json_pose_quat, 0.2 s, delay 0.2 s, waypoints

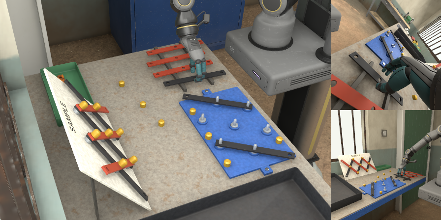R 388 97 31, 1 0 -100, 8 100 0, 32, tips 13 17 105, 20 62 106, 6 62 105. Base. Camera 907 1035 830, -31 -68 -66, -92 40 2
{"arm": {"position": [0.388, 0.097, 0.031], "rotation": [0.003, 0.041, 0.999, 0.000], "gripper": 0.032, "thumb": [0.013, 0.017, 0.105], "index": [0.020, 0.062, 0.106], "middle": [0.006, 0.062, 0.105]}, "base": [0.000, 0.000, 0.000]}

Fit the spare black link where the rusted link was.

{"arm": {"position": [0.387, 0.097, 0.020], "rotation": [0.001, 0.043, 0.999, -0.001], "thumb": [0.012, 0.018, 0.105], "middle": [0.006, 0.061, 0.105]}, "base": [0.001, -0.001, 0.000]}
